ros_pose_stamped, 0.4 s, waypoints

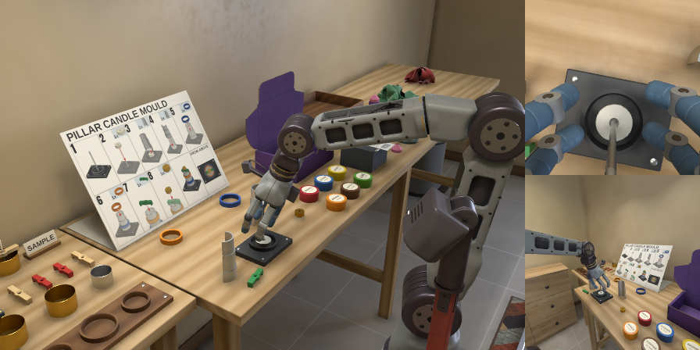R 666 130 64, 35 9 -93, 22 -98 -1, 49, tips 18 -33 147, 18 32 147, -18 32 147, -18 -32 147. Base. Camera 55 976 695, 52 -74 -43, -82 -58 0
pose: {position: {x: 0.6656, y: 0.1297, z: 0.0638}, orientation: {x: -0.978, y: -0.108, z: -0.179, w: 0.025}}
gripper: {position: 0.0489}
thumb: {thumb_x: 0.0184, thumb_y: -0.0325, thumb_z: 0.1469}
index: {index_x: 0.0184, index_y: 0.0324, index_z: 0.1469}
middle: {middle_x: -0.0184, middle_y: 0.0321, middle_z: 0.1468}
ring: {ring_x: -0.0184, ring_y: -0.0323, ring_z: 0.1469}
base: {forward: 0.0000, left: 0.0000, turn_left: 0.000}

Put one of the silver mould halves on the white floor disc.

pose: {position: {x: 0.6732, y: 0.1208, z: 0.1614}, orientation: {x: -0.966, y: -0.087, z: -0.244, w: 0.025}}
gripper: {position: 0.0589}
thumb: {thumb_x: 0.0184, thumb_y: -0.0374, thumb_z: 0.1469}
index: {index_x: 0.0184, index_y: 0.0371, index_z: 0.1469}
middle: {middle_x: -0.0184, middle_y: 0.0377, middle_z: 0.1468}
ring: {ring_x: -0.0184, ring_y: -0.0378, ring_z: 0.1469}
base: {forward: 0.0000, left: 0.0002, turn_left: 0.000}
